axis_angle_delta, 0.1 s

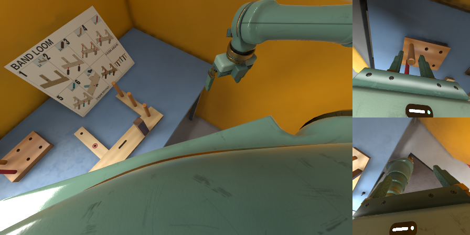R 349 -258 231, -2 0 -100, 1 -100 0, 110. L 366 673 117, 0 1 -100, 64 -77 -1, 40. Base. Camera 110 5 629, 37 -13 -92, -30 -95 2

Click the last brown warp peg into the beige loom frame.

right position: 0.0 0.0 0.0
left position: 0.0 0.0 -0.5; rotation: 0.85 -0.52 -0.12 0.2
base: 0.0 0.0 0.0
